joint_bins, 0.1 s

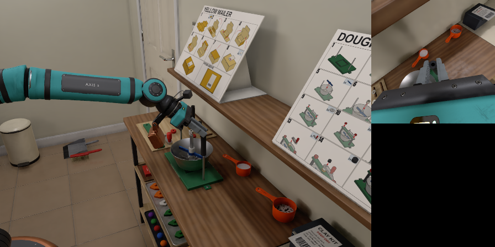R joints -3 4 99 -35 34 -134, 858 -25 224, 71 -28 -64, -36 -93 1, 18. Base. Camera 557 -900 722, 23 86 -45, 96 -27 -2

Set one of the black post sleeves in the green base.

128 128 129 127 127 129 0 128 128 128
